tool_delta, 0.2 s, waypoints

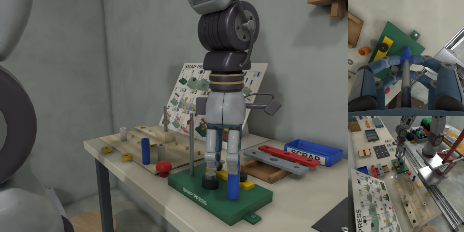R 91 204 436, 0 100 1, -30 1 -95, 16, tips 18 -15 131, 18 16 131, -18 6 131, -18 -5 131. Camera 1104, -1 22 97, 100 2 0

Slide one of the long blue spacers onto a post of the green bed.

R500499499500500500501t500500499i500501500m500501500r500499500
